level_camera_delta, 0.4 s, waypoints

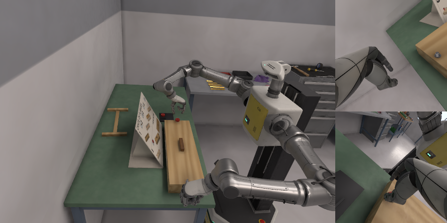R 126 744 1263, 0 100 0, 98 0 19, 26, tips 14 21 134, 16 81 135, 7 47 80, -11 44 71. L 146 763 560, 0 100 0, 100 0 1, 14, tips 15 -29 134, 16 -72 135, 7 -47 80, -11 -43 71. Base. Camera 866, 4 51 86, 100 -7 0

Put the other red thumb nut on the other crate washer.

R490492509500445500499t500501500i500497500m500500500r500500501 L500500500t500501499i500500500m500500500r500500500 B500500500
